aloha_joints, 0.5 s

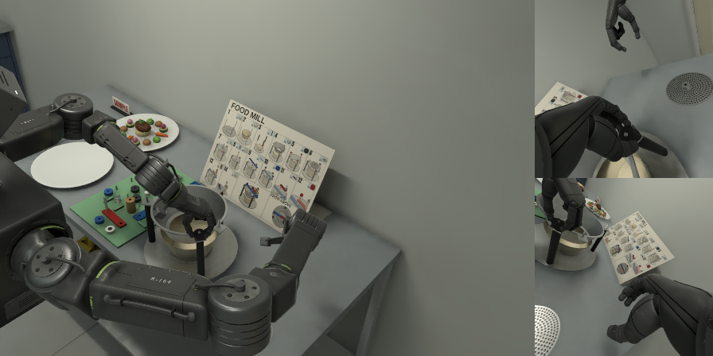R joints 113 71 -124 96 -68 42 153, 533 -340 211, 0 0 -100, 76 65 0, 40, tips 13 14 105, 20 66 105, 5 66 105, -8 34 55, -18 33 50. L joints 86 14 -99 106 51 -62 64, 464 -101 174, 0 0 -100, -78 63 0, 20, tips 15 -22 105, 20 -55 105, 4 -55 105, -8 -34 51, -17 -33 47. Torso joints 841. Base. Camera -152 -809 1063, 62 50 -60, 66 -75 5
[1.509, 0.252, -1.727, 1.843, 0.888, -1.076, 1.114, 0.25, 0.015, -0.022, 0.105, 0.020, -0.055, 0.105, 0.004, -0.055, 0.105, -0.008, -0.034, 0.051, -0.017, -0.033, 0.047, 1.966, 1.235, -2.170, 1.676, -1.182, 0.731, 2.677, 0.49, 0.013, 0.014, 0.105, 0.020, 0.066, 0.105, 0.005, 0.066, 0.105, -0.008, 0.034, 0.055, -0.018, 0.033, 0.050, 0.841, 0.000, 0.000, 0.000]

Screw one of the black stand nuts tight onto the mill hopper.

[1.532, 0.303, -1.746, 1.773, 1.160, -0.816, 0.559, 0.07, 0.013, -0.046, 0.096, 0.019, -0.045, 0.101, 0.004, -0.045, 0.101, -0.008, -0.033, 0.049, -0.017, -0.033, 0.044, 1.965, 1.235, -2.170, 1.675, -1.181, 0.731, 2.675, 0.49, 0.013, 0.013, 0.105, 0.020, 0.066, 0.105, 0.005, 0.066, 0.106, -0.008, 0.034, 0.055, -0.018, 0.033, 0.050, 0.842, 0.000, 0.000, 0.000]
